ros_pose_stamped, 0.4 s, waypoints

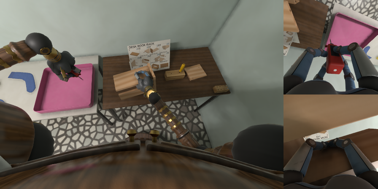R 652 42 271, 86 42 -28, -3 61 79, 16, tips 0 -20 176, 16 -11 175, 0 16 176, -14 8 173. L 537 449 459, 23 11 -97, -93 33 -18, 31, tips 0 26 176, 14 -12 172, -21 -25 176, -34 13 179. Base. Camera 98 5 1077, 42 1 -91, 2 -100 0
right_pose: {position: {x: 0.6519, y: 0.0418, z: 0.2710}, orientation: {x: 0.208, y: 0.774, z: 0.392, w: 0.453}}
right_gripper: {position: 0.0160}
right_thumb: {thumb_x: 0.0000, thumb_y: -0.0197, thumb_z: 0.1762}
right_index: {index_x: 0.0158, index_y: -0.0107, index_z: 0.1752}
right_middle: {middle_x: 0.0003, middle_y: 0.0159, middle_z: 0.1762}
right_ring: {ring_x: -0.0136, ring_y: 0.0082, ring_z: 0.1734}
left_pose: {position: {x: 0.5366, y: 0.4493, z: 0.4586}, orientation: {x: -0.578, y: 0.806, z: -0.024, w: 0.125}}
left_gripper: {position: 0.0309}
left_thumb: {thumb_x: 0.0000, thumb_y: 0.0255, thumb_z: 0.1757}
left_index: {index_x: 0.0145, index_y: -0.0116, index_z: 0.1721}
left_middle: {middle_x: -0.0212, middle_y: -0.0250, middle_z: 0.1755}
left_ring: {ring_x: -0.0344, ring_y: 0.0129, ring_z: 0.1789}
base: {forward: 0.0000, left: 0.0000, turn_left: 0.000}

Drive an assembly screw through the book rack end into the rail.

right_pose: {position: {x: 0.6582, y: 0.0280, z: 0.2730}, orientation: {x: 0.363, y: 0.702, z: 0.490, w: 0.367}}
right_gripper: {position: 0.0007}
right_thumb: {thumb_x: -0.0030, thumb_y: 0.0095, thumb_z: 0.1551}
right_index: {index_x: -0.0192, index_y: 0.0203, index_z: 0.1442}
right_middle: {middle_x: 0.0136, middle_y: -0.0241, middle_z: 0.1422}
right_ring: {ring_x: 0.0171, ring_y: -0.0204, ring_z: 0.1458}
left_pose: {position: {x: 0.5352, y: 0.4493, z: 0.4604}, orientation: {x: -0.578, y: 0.806, z: -0.025, w: 0.125}}
left_gripper: {position: 0.0163}
left_thumb: {thumb_x: 0.0020, thumb_y: -0.0045, thumb_z: 0.1556}
left_index: {index_x: -0.0126, index_y: -0.0027, index_z: 0.1520}
left_middle: {middle_x: -0.0077, middle_y: 0.0180, middle_z: 0.1445}
left_ring: {ring_x: 0.0206, ring_y: 0.0068, ring_z: 0.1389}
base: {forward: -0.0006, left: 0.0003, turn_left: 0.001}
